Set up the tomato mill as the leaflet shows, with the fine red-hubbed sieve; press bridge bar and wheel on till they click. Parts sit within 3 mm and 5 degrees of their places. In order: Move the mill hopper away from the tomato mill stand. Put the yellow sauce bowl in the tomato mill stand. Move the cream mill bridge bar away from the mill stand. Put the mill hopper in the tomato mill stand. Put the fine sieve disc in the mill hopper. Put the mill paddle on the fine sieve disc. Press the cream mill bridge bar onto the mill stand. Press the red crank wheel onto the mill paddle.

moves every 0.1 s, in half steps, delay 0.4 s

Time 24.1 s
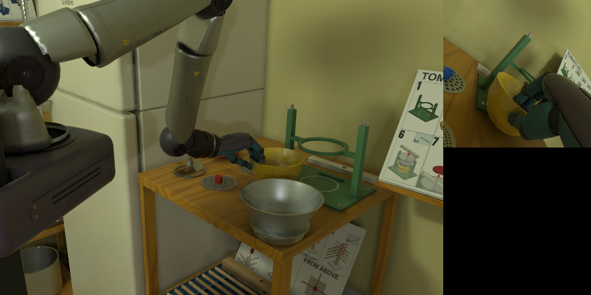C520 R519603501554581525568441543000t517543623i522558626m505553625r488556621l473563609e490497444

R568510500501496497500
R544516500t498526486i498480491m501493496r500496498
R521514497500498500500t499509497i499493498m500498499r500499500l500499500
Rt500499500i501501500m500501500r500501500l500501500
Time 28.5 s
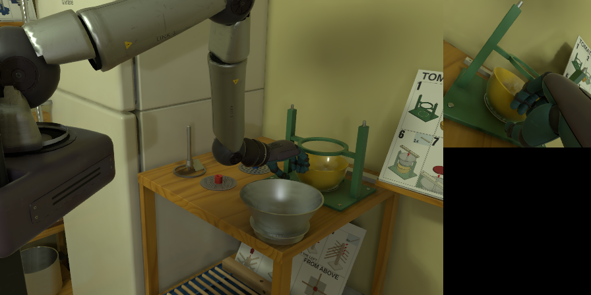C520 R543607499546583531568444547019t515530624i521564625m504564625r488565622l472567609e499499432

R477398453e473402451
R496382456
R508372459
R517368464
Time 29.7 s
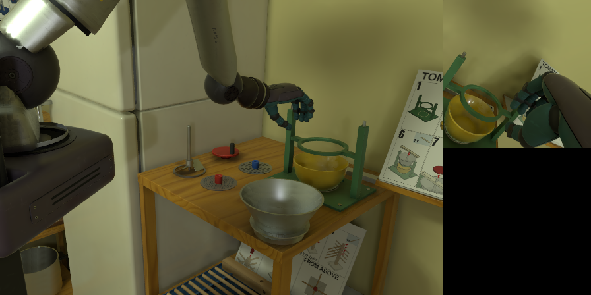C520 R540566484547583531568444547019t515530624i521564625m504564625r488565622l472567609e482462414

hold
hold
B503502498
B511506492
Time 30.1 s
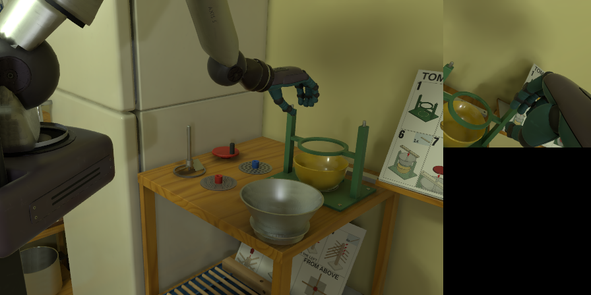C520 R541558482546583531569444547019t515530624i521564625m504564625r488565622l472567609e476456410

B524512484
B537517476
B547522469
B554525464
B558527462
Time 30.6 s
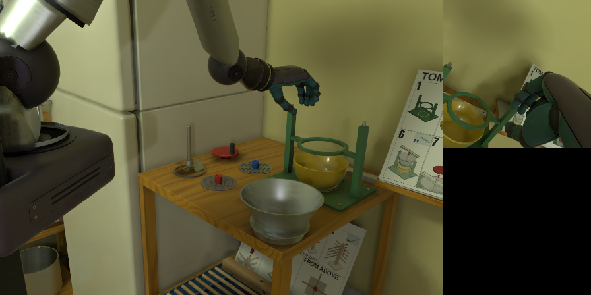C520 R542558482547583531569444546019t515530624i521564625m504564625r488565622l472567609e476456412

B558527462
B555525464
B549522467
B540519473
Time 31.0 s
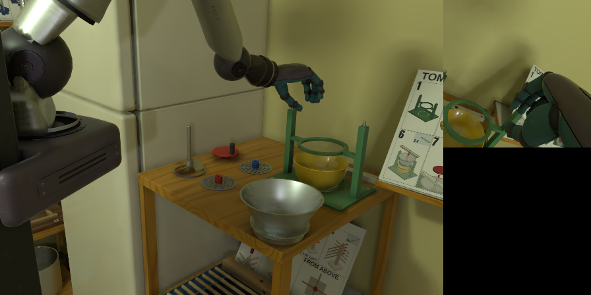C520 R547558492549583527572444540019t515530624i521564625m504564625r488565622l472567609e476456427

B528514481
B515508490
hold
hold
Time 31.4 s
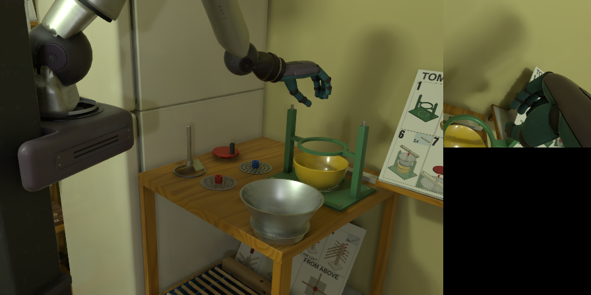C520 R556558504552583521576444532019t515530624i521564625m504564625r488565622l472567609e478456446

hold
hold
hold
hold
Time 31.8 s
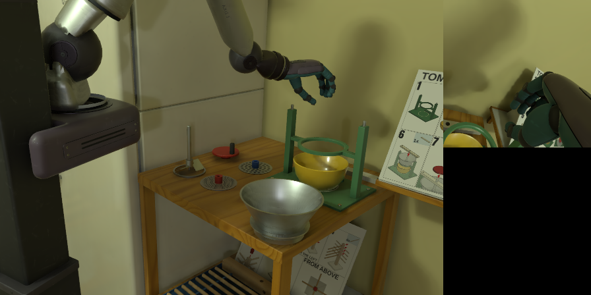C520 R559558507553583520577444529019t515530624i521564625m504564625r488565622l472567609e478456452

hold
hold
R508506507499500503500t500488500i500511500m500511500r500511500l500510500
R520516520495498504500
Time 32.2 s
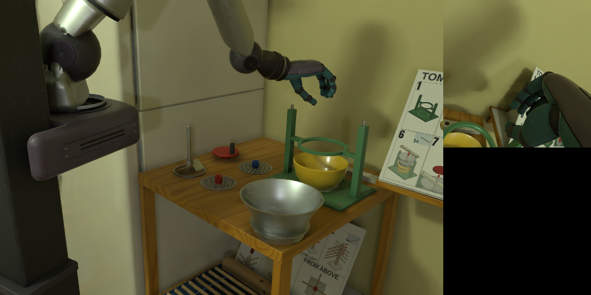C520 R559558507552583520577444529019t515530624i521564625m504564625r488565622l472567609e479456452

R536532536492496510500t500491500
R553544551489492514500
R567556566485490520500l500501500
R578564577480486524500
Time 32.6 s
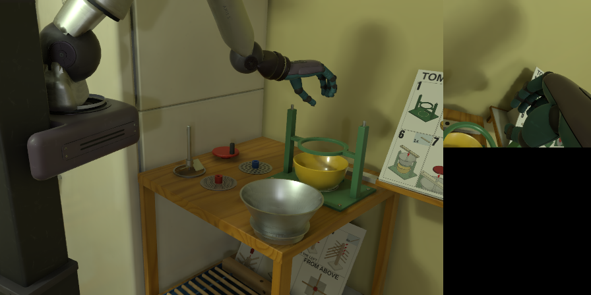C520 R559559507552583520578445530032t515524624i521570625m504570625r488571622l472573609e479456453

R583570583477484528500
R584574585476482529500
R582578584476478530500
R574584583476476530500
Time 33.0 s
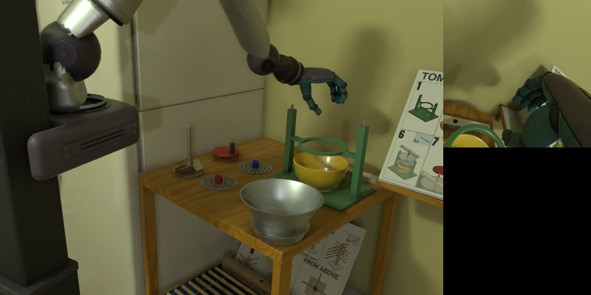C520 R568566515544588516581453536042t515518624i521575625m504575625r488576622l472578609e484462458

R565596576476472530500
R553606564477472528500
R538610545480474524500
R523606527482478519500
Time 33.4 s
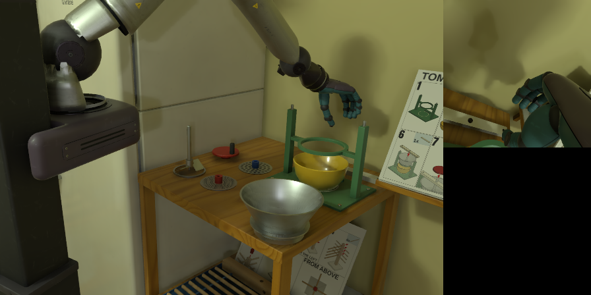C520 R581579528527596507583473549042t515518624i521575625m504575625r488576622l472578609e491473472

R512588512487484515500
R505564506492488510500
R501538502
hold
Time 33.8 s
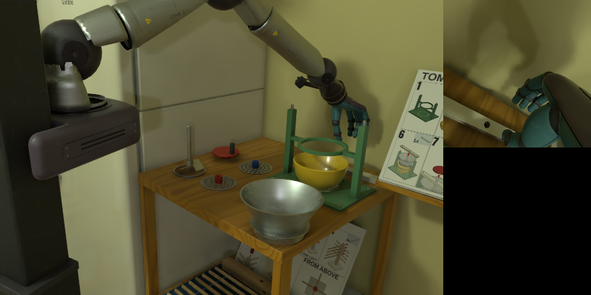C520 R589596538511599498577492563042t515518624i521575625m504575625r488576622l472578609e497494485

hold
hold
hold
R498514496
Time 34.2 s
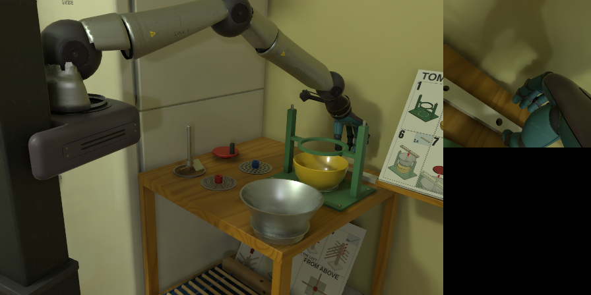C520 R590606539506600494573500568042t515518624i521575625m504575625r488576622l472578609e501508487

R498530495
R498550495
R498558495
R498554496
R498546496
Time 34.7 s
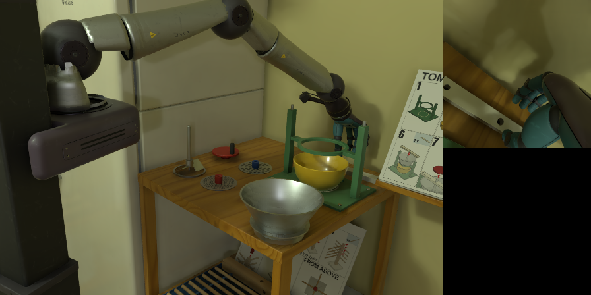C520 R590607539506600494573500568042t515518624i521575625m504575625r488576622l472578609e501510487

R499528498
hold
hold
Rt500505500i500496500m500495500r500494500l500495500
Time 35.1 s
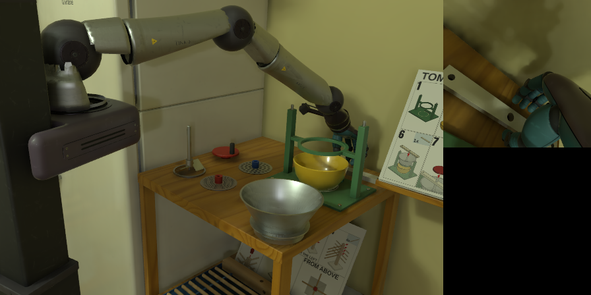C520 R590616538506600494573500568042t515518624i521575625m504575625r488576622l472578609e502516487

hold
Rt500505500i500496500m500495500r500494500l500495500
Rt500504500i500496500m500495500r500494500l500495500
Rt500504500i500496500m500495500r500494500l500495500
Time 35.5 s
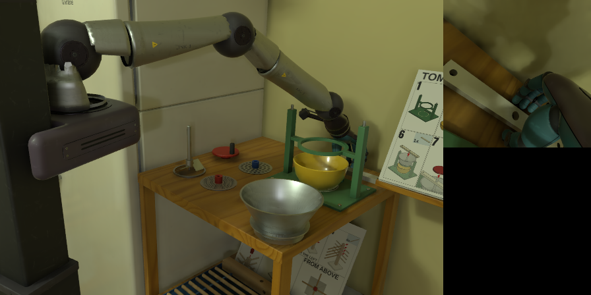C520 R591619538506600494573500568042t515518624i521575625m504575625r488576622l472578609e503520487

Rt500504500i500496500m500495500r500494500l500495500
Rt500501500i500496500m500495500r500494499l500495500
Rt500499500i500496500m500500499r500499499l500495500
Ri500496500m500501500l500494500
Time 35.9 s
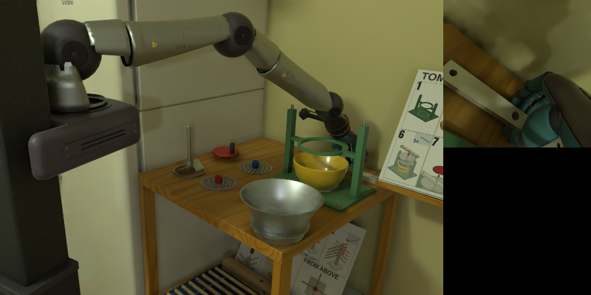C520 R591619538506600494573500568029t515524624i521570625m504568625r488567622l472570609e503520487

Ri500495500l500494500
Rl500494500
Rt500506499i500498499m500499499l500501500
Rt501512498i500497499m500497499
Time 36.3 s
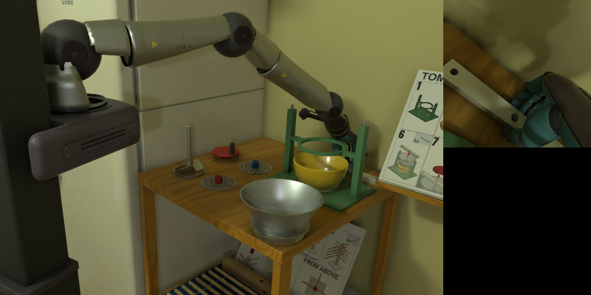C520 R591619538506600494573500568027t515524625i521566625m504565625r488564622l472564609e503520487

Rt501516497i500494498m500496499r500499500
R497496499t501514497
R497484499t501514497i500491498m500496499l500499500
R497468499r500498499
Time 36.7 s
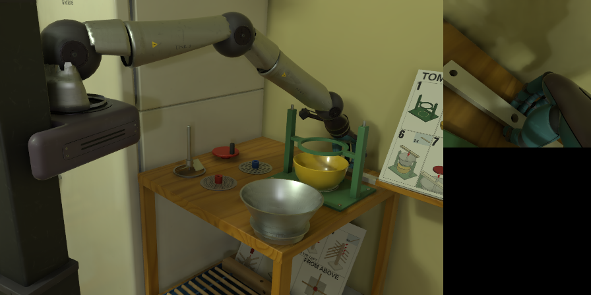C520 R591619538506600494573500568025t515524624i521564625m504565625r488564621l472560609e503519487

R497454499
R497452499
R497464499
hold
hold
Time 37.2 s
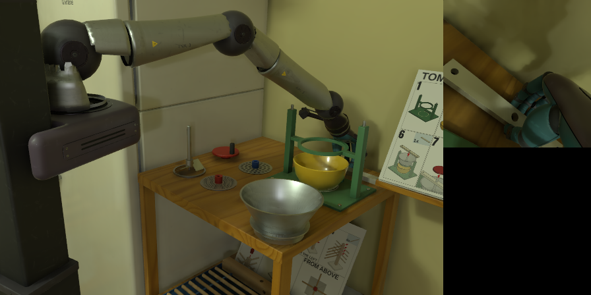C520 R590618538506600494573500568023t515526625i521565626m504565625r487564621l473561609e503518487

hold
hold
hold
R489492509
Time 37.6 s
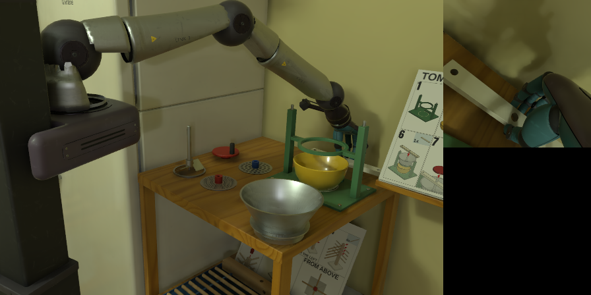C520 R590612538506600494573500568023t515526625i521564626m504564625r487564621l473560609e502513487

R480488524500502500500
R464484547500504500500
R451482568500506500500
R436482588
R428488603500502500500
R424504604500496500500
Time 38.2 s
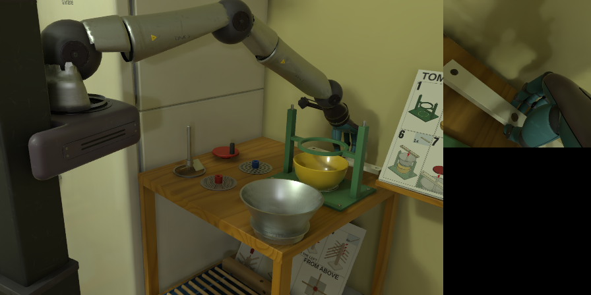C520 R589611540506600494573500568023t515526625i521564626m504564625r487564621l473560609e501512488

R426520599501492502500
R436532581501488502500
R449534562500490500500
R467530539500492500500
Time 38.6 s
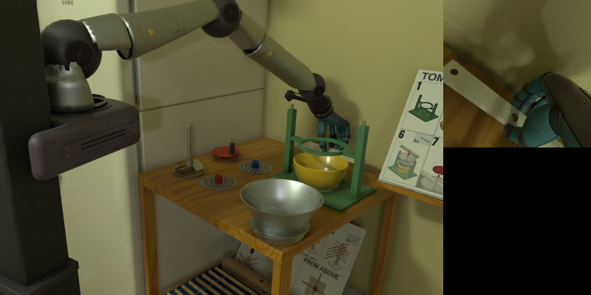C520 R580609554505600494575500567023t515526625i521564626m504564625r487564621l473560609e495510497

R480528520
R493524508
R496524500
R497516499
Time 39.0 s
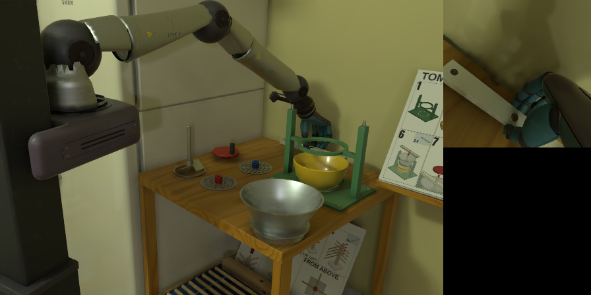C520 R570614567505600494571501570023t515526625i521564626m504564625r487564621l473560609e489513505

hold
hold
Rt500514496m500496498r500499500
hold
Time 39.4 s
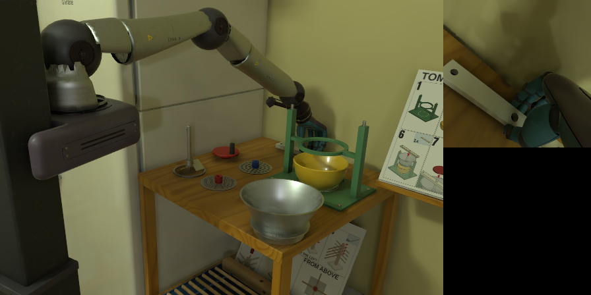C520 R569618569505600494570501571023t515526625i521564626m504564625r487564621l473560609e489518506

hold
Rt500507499i500495499m500498500r500499500
Rt500500501i500499500m500500501r500500499
Rt500498500i500502500m500502500r500502500l500502500
Rt500497500i500504500m500504500r500505500l500505500
Rt500494499i500509499m500507499r500508500l500512500
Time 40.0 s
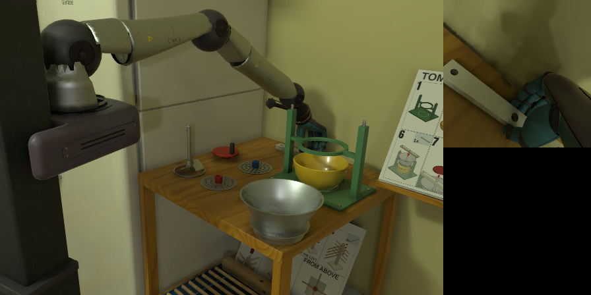C520 R569619569505600494570501571023t515526624i521564626m504564625r487564621l473560609e489519506

Rt500496500i500507500m500506500r500506500l500512500
Rt500499500i500503500
hold
R499490498t500497500i500504500m500505500r500506500l500506500
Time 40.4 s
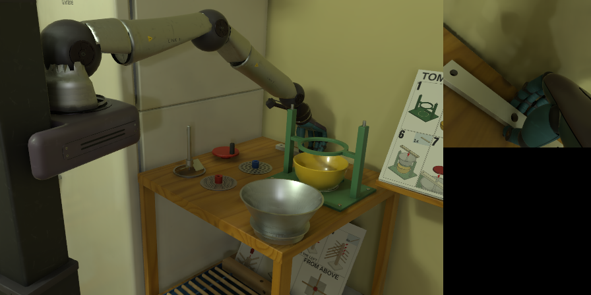C520 R569619569505600494570501571030t515523625i521568626m504568625r487568621l473564609e489519506

R499476498
R499454494502504499500t500506499i500496499m500498499r500496500l500496500
R501434488504510498500t501512498i500492499m500494499
R505416472506518495500t500505500i500494500m500495500r500496500l500497500e475420507
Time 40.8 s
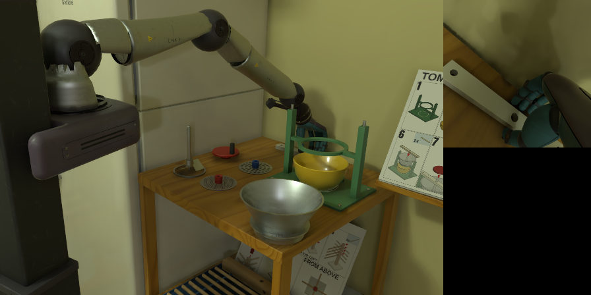C520 R569619569505600494570501571038t515520625i521573626m504573625r487572621l473575609e489519506

R509404448507526492500t500499500i500501500m500501500r500498500l500498500
R511398423509532491500t500503500i500498500m500500501
R512398405510536489500t500498500i499500500m500501500
R505402393512536488500t500503500i500497500m500498500
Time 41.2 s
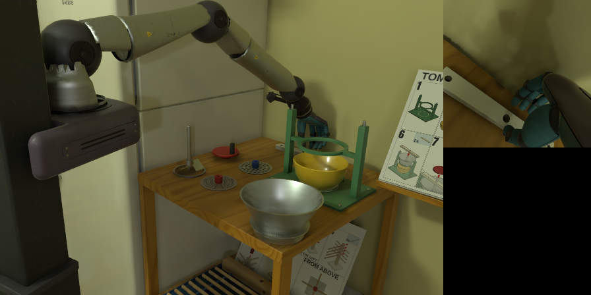C520 R569612568505600495572499569029t516526624i521570625m504572625r487571621l473573610e488514506

R498408387511534486500t500498500i500501500m500497500
R490414380511530486500m500498500
R483422374511528484500i500501500
R475432371511524484500
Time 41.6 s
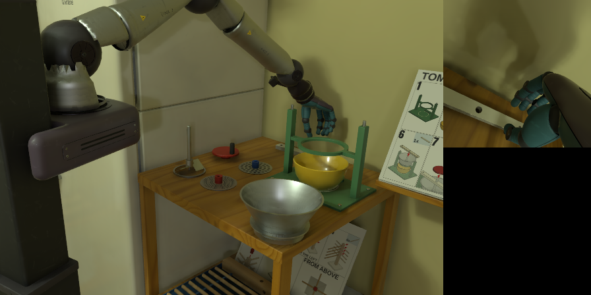C520 R571597557510599499582492556030t515526624i521569625m504572625r487570621l473572610e483497505

R468440370510520483500
R461448369510516483500
R455454367508512483500
R448462365508506483500
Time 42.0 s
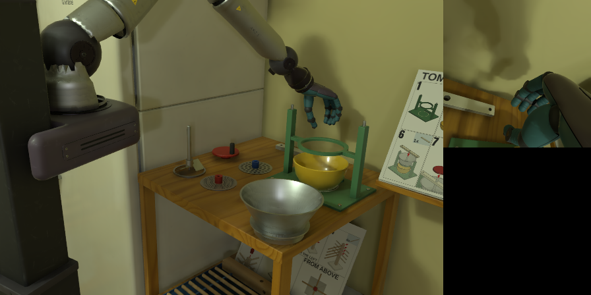C520 R570583539519598504589482541030t515525624i521570625m504570625r487570621l473572610e478479499

R445470367507502481500
R438478368509496481500
R435484369509492481500
R431490371510488483500
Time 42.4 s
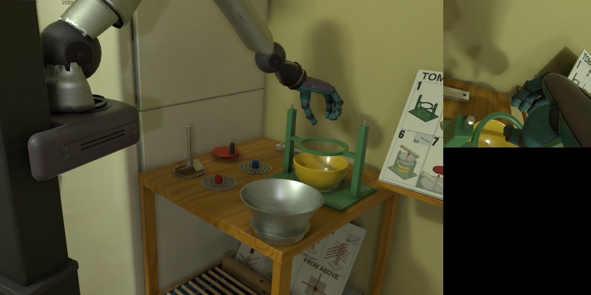C520 R565575518529596507590471531030t515524624i521569625m504570625r487570621l473572610e476465485

R427496373510484483500
R426502373511478484500
R421508373511474484500
R419514374511470484500
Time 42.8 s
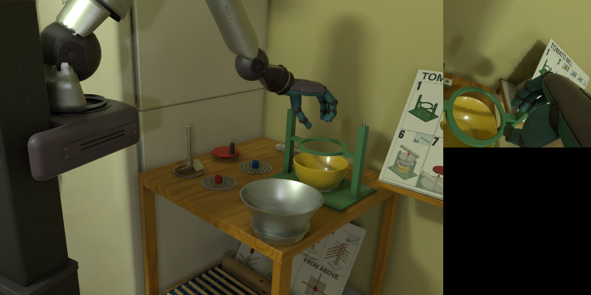C520 R556571497539592511586460531030t515524624i521569625m504570625r487570621l473572610e476457468

R418520375511468486500
R417524377511464486500
R417530379512462488500e546554383
R416536380512460488500
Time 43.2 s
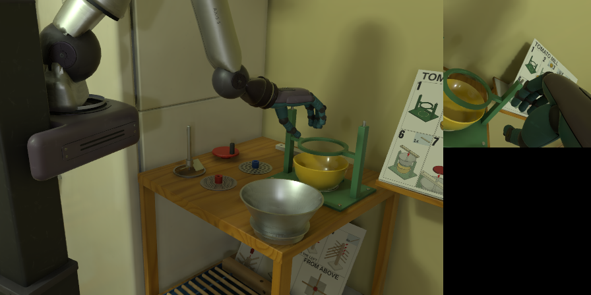C520 R545571478546587520578450538030t515524624i521569625m504570625r487570621l473572610e477456453

R416542380512458488500
R416548382511456491500
R418556386511456491500
R423562396508462494500
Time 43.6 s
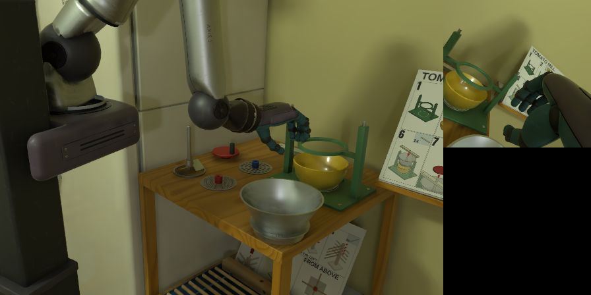C520 R532575459547581534565442549030t515524624i521569625m504570625r487570621l473572610e483461437

R432568412506472495500
R447566436504482498500
R468560462
R485544485
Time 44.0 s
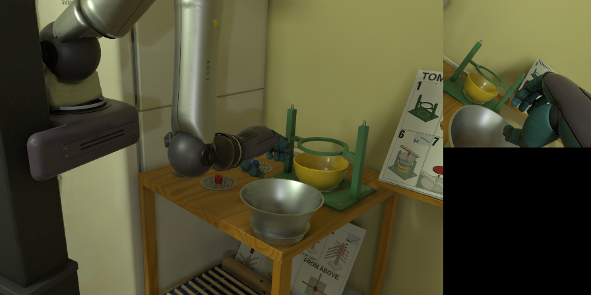C520 R519581442543576549549435558030t515524624i521569625m504570625r487570621l473572610e490473419

R494526496
hold
R498504501
hold
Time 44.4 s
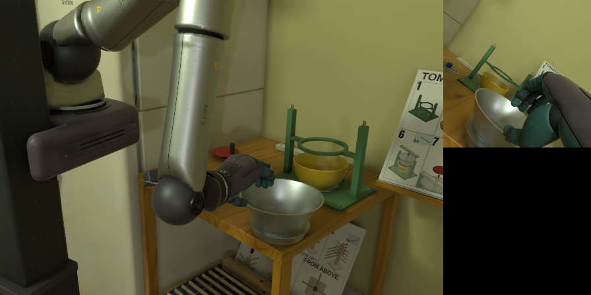C520 R511591432539574555542433561030t515524624i521569625m504570625r487570621l473572610e493487407

hold
hold
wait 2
R499500503
hold
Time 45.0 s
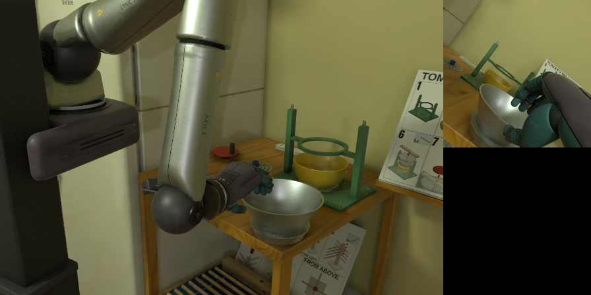C520 R511594432538574555542433561030t515524624i521569625m504570625r487570621l473572610e494490406

hold
R501512508
R507524515
R512544523
R518556529
R518560529
R517558528
R514546522
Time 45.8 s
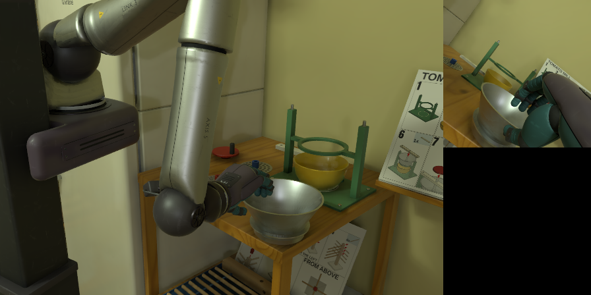C520 R511596433538574555542433561030t515524624i521569625m504570625r487570621l473572610e495491406

R510536517
R506522513e502518495
Re500508496
hold
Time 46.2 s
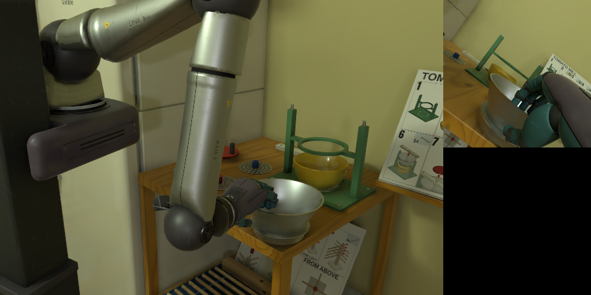C520 R514605438538574555542433561030t515524624i521569625m504570625r487570621l473572610e499500406

Rt500504500i500496500m500495500r500496500l500495500
hold
Ri500495500m500495500r500496500l500495500
Rt500503500i500495500m500495500r500496500l500494500
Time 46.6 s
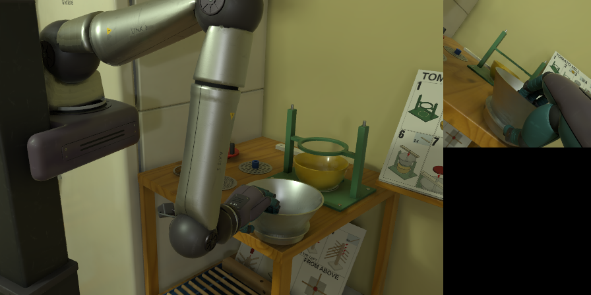C520 R516609440538574555542433561030t515524624i521569625m504570625r487570621l473572610e500504406

Rt500503500i500495500m500495500r500496500l500494500
Rt500503500i500495500m500495500r500496500l500494500
Rt499503500i500495500m500495500r500496500l500494500
Rt499503500i500497500m500495500r500496500l500494500
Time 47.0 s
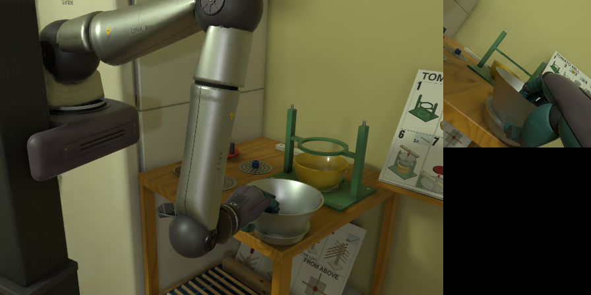C520 R516609440538574555542433561021t515528624i521564625m504564625r487565621l473566610e500504406

Rt500504500i500500499m500495500r500496500l500494500
Rt500504500i500501499m500495500r500496500l500499499
Rt500504500i500501500m500495500r500496500l500500499
Rt500504500r500495500
